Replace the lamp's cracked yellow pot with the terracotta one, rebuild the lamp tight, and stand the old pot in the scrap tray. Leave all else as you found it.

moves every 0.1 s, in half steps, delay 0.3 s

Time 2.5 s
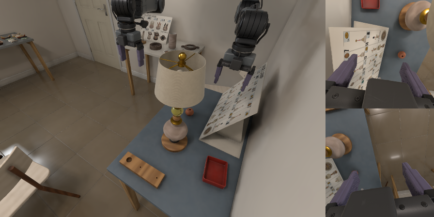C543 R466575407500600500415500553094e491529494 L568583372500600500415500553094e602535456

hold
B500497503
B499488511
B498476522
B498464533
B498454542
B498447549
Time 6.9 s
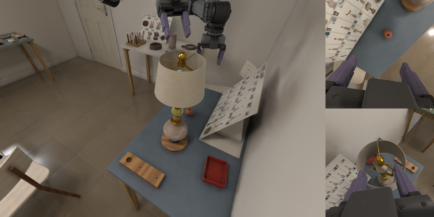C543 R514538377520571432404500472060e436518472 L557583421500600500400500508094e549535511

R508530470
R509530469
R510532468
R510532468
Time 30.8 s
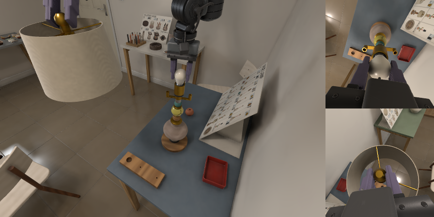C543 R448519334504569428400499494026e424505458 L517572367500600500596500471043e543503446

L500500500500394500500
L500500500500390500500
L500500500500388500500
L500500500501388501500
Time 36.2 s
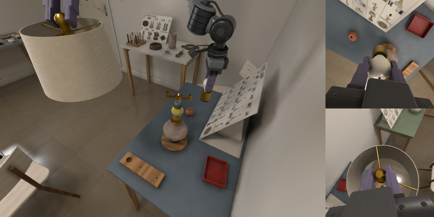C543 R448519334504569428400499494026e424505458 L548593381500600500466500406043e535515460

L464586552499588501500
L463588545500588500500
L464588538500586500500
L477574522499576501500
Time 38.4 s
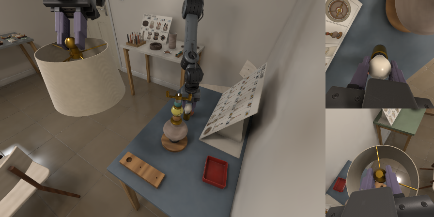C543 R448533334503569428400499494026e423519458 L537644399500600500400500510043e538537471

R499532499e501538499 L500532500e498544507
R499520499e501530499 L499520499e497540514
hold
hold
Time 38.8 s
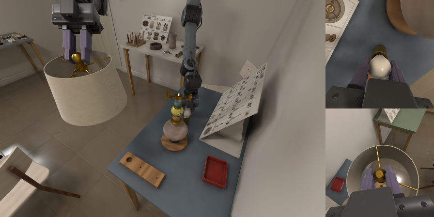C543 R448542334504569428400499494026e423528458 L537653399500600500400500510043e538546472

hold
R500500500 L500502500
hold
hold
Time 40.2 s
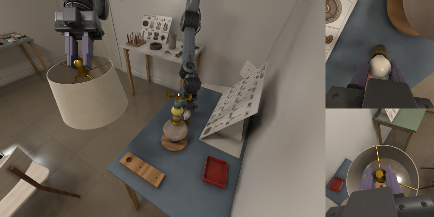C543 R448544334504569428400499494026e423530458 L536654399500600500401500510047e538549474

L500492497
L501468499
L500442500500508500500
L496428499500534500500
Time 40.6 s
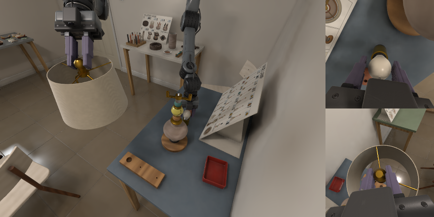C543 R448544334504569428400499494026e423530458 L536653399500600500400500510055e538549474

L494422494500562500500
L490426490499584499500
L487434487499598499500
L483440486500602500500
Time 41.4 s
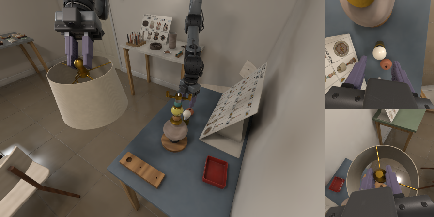C543 R448544334504569428400499494026e423530458 L532624395500600499455501590055e546554484

L478428477500600500500
L476426476500598500500
L476424473501600501500
L476424467501600499500
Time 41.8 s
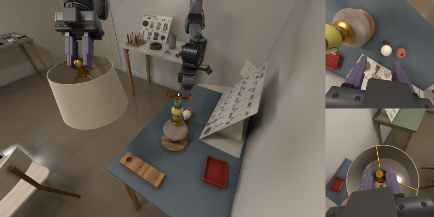C543 R448544334504569428400499494026e423530458 L528609391500600500531500595055e544552478

L478428463501600499500
L478434457500600500500
L478444452500600500500
L480460445500600500500
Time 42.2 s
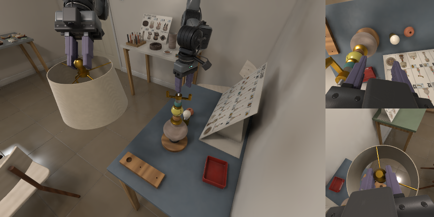C543 R448544334503569428400499494026e423530458 L523593384500600501588500547055e536545467

L483478442500592500500e519442431
L488492447500576500500
L491500462500554500500
L496500482499528501500
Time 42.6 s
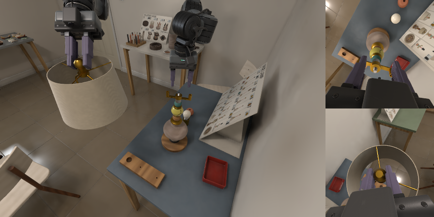C543 R448544334503569428400499494026e423530458 L518583372500600500596500474055e536533452

L499502496
hold
hold
L500520500501498501491
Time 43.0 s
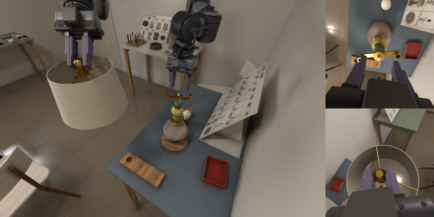C543 R448544334504569428400499494026e423530458 L517583367500600500586500450055e540526446

L500540500
L500544500
L499538499
L500524500
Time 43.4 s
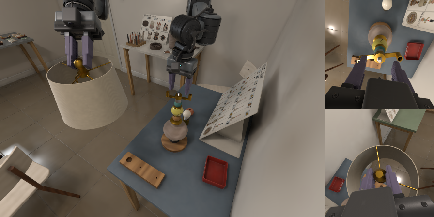C543 R448544334504569428400499494026e423530458 L517588367500600501587501450050e541526445

hold
hold
hold
hold
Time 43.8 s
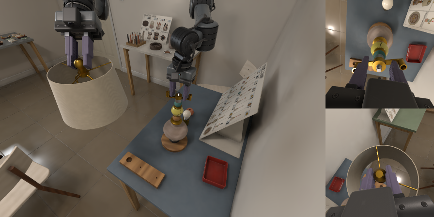C543 R448544334504569428400499494026e423530458 L517593367500600500587501450046e543526445

hold
hold
hold
L497500500
hold
hold
hold
L500500500500500500466
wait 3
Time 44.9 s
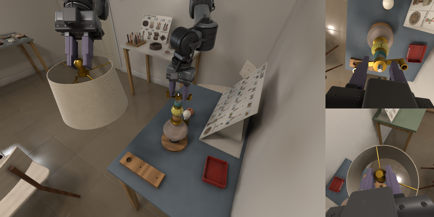C543 R448544334504569428400499494026e423530458 L517593367500600500587501450046e543526445

hold
hold
L500500500500484500500
L500500500500458500500
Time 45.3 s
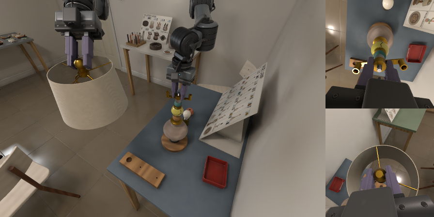C543 R448544334504569428400499494026e423530458 L517593367500600500587500451026e543526445

L500500500500430500500
L500500500500404500500
L500500500500390500500
L500500500500388500500
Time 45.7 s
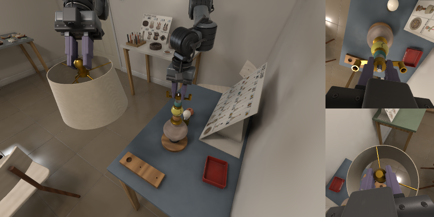C543 R448544334504569428400499494026e423530458 L517593367500600500598500478026e542529447

L500500500500388500500
L500500500500388500500
L500500500500388500500
L500500500500388500500
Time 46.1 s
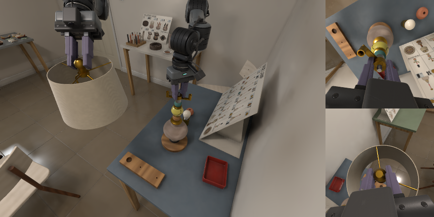C543 R448544334504569428400499494026e423530458 L517593367500600500581500558026e539534452

L500500500500388500500
L500500500500388500500
L500500500501388501500
L500500500501388501500
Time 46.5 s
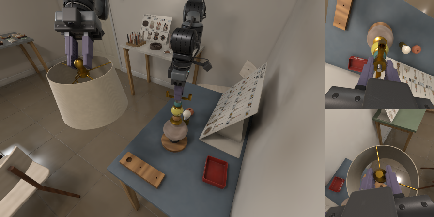C543 R448544334504569428400499494026e423530458 L517593367500600500510500599026e537536455

L500500500501388499500e482488493
L500500500501388499500
L500500500501388501500
L500500500501388501500
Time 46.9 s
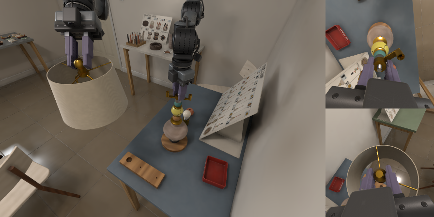C543 R448544334503569428400499494026e423530458 L517593367500600500432500573026e535535455

L500500500500390500500
L500500500500390500500
L500500500500388500500
L500500500500390500500
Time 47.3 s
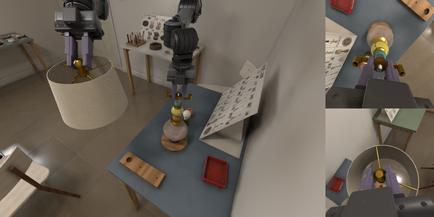C543 R448544334503569428400499494026e423530458 L517593367500600500400500496026e530531452

L500500500500390500500
L500500500500390500500
L500500500500390500500
L500500500500390500500
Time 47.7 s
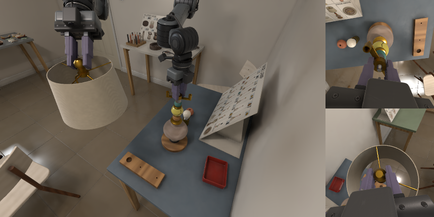C543 R448544334503569428400499494026e423530458 L517593367500600500437500422026e525525448

L500500500500388500500
L500500500500390500500
L500500500500390500500
L500500500500388500500
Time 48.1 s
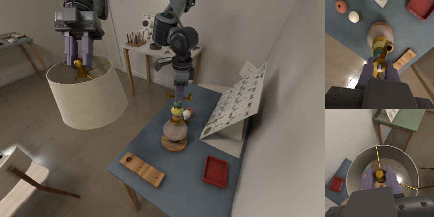C543 R448544334504569428400499494026e423530458 L517593367500600500517500401026e521517444

L500500500500388500500
L500500500500390500500
L500500500500400500500
L500500500500418500500
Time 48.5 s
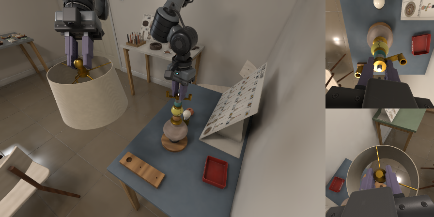C543 R448544334504569428400499494026e423530458 L517593367500600500585500448026e520512442

L500500500500444500500
L500500500500476500500
hold
L500500500500500500500
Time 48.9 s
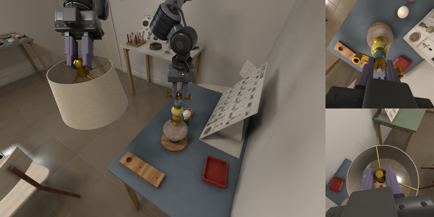C543 R448544334504569428400499494026e423530458 L517593367500600500600500507026e520509440

hold
L500500500500500500511
hold
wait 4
L500500500500516500500
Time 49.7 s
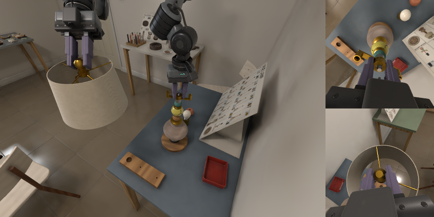C543 R448544334504569428400499494026e423530458 L517593367500600500600500510037e520509440

L500500500500542500500
L501500499500570500500
L500498497500594500500e501516507
L499498499500606500500
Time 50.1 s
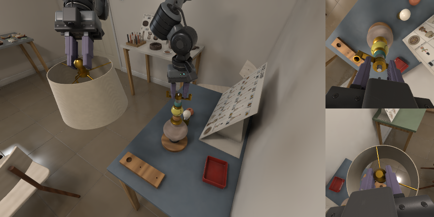C543 R448544334504569428400499494026e423530458 L517593367500600500600500500037e520509440

L499500501500610500500
L500500500500612500500
L501500499500612500500
L501500499501612501500e510526513
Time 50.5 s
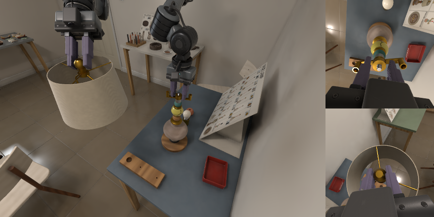C543 R448544334503569428400499494026e423530458 L517593367500600500575500434037e520513442

L500500500501610501500
L500502500499610501500
L500502500499610501500
L500500500500612500500
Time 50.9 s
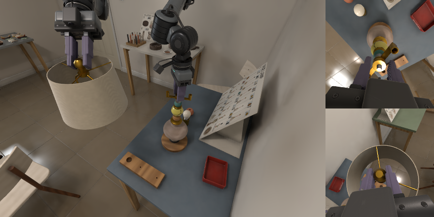C543 R448544334504569428400499494026e423530458 L517593367500600501499501400037e522518445

L500500500500610500500
L500500500500610500500
L500500500500610500500
L500500500500612500500
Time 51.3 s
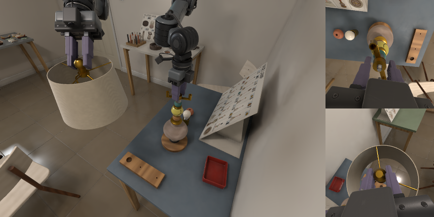C543 R448544334504569428400499494026e423530458 L517593367500600500424500435037e526526449

L500500500501610501500
L500500500500610503500
L501500499499610501500
L500500500499610501500
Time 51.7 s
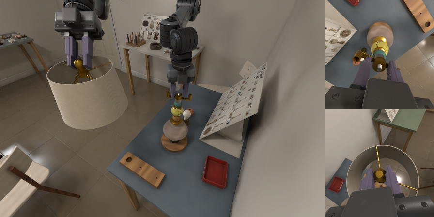C543 R448544334504569428400499494026e423530458 L517593367501600500401500514037e531532453

L499500499500610500500
L500500497500610500500
L499500499501610501500
L500500500500610503500
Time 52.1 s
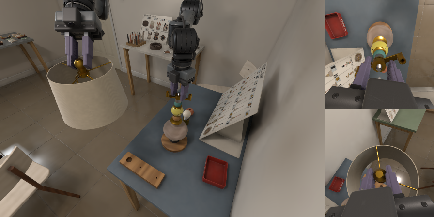C543 R448544334504569428400499494026e423530458 L517593367500600500446500584037e535536455

L500500500499610501500
L500500500500610500500
L500500500500610500500
L500498497499610501500
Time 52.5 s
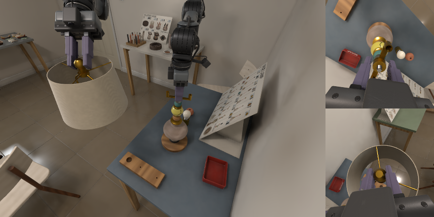C543 R448544334504569428400499494026e423530458 L517593367500600500527500596037e537536455

L500500500501610501500e509488486
L500500500501610501500
L500500500500610500500
L501498499499600501500
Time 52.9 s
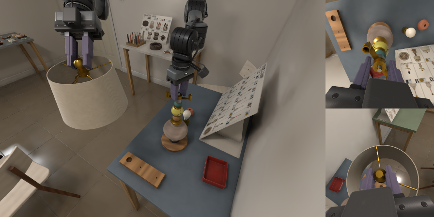C543 R448544334504569428400499494026e423530458 L517593367500600500590500543037e539533452

L500498500501582501500
L497500500501554501500
L499500499500524500500
hold
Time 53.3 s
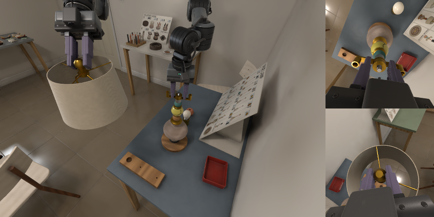C543 R448544334504569428400499494026e423530458 L517593367500600500594500466037e542528447

hold
hold
L500498500500498500475
L500500500
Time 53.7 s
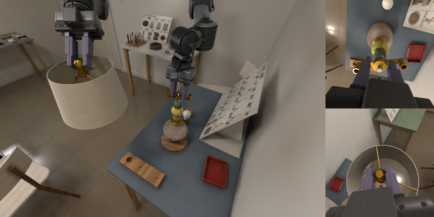C543 R448544334504569428400499494026e423530458 L517593367500600501587500450037e543527446

hold
hold
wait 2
L499498499500486500500
L499498499500458500500
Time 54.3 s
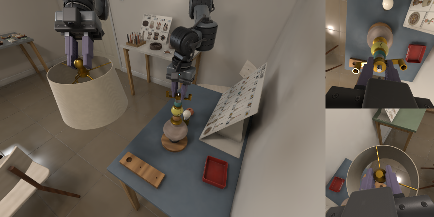C543 R448544334504569428400499494026e423530458 L517593367500600501587500451027e543527446

L499498499500428500500
L499498499500406500500e485528528
L499498499500392500500
L499498499500388500500
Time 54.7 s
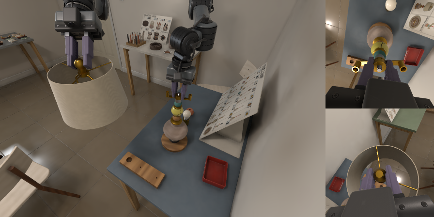C543 R448544334504569428400499494026e423530458 L517593367500600501596500471027e542529448

L499498499500388500500
L499498499500388500500
L500498500500388500500
L500498500500388500500
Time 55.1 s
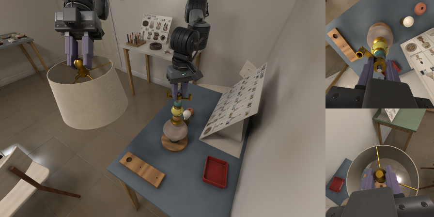C543 R448544334504569428400499494026e423530458 L517593367500600501587500549027e539534453

L500498500501388499500
L500498500501388499500
L500498500500388500500
L500498500500388500500
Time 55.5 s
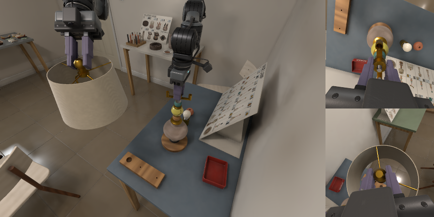C543 R448544334503569428400499494026e423530458 L517593367499600500520500598027e537536455

L500498500501388499500
L500498500501388499500
L500498500500388500500e479482487
L500498500500388500500
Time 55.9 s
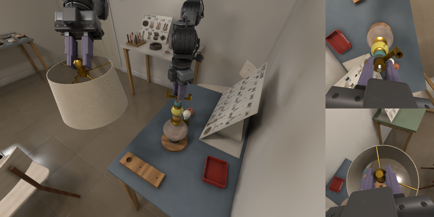C543 R448544334503569428400499494026e423530458 L517593367500600500440500580027e534535455

L500498500500388500500
L500498500500388500500
L500498500500386500500
L500498500500386500500
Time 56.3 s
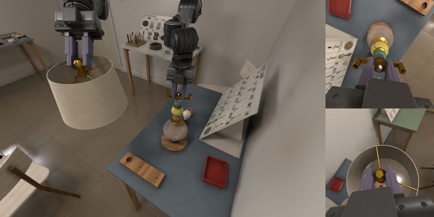C543 R448544334503569428400499494026e423530458 L517593367500600500400500508027e530531452

L500498500500388500500
L500498500500388500500
L500498500500388500500
L500498500500390500500
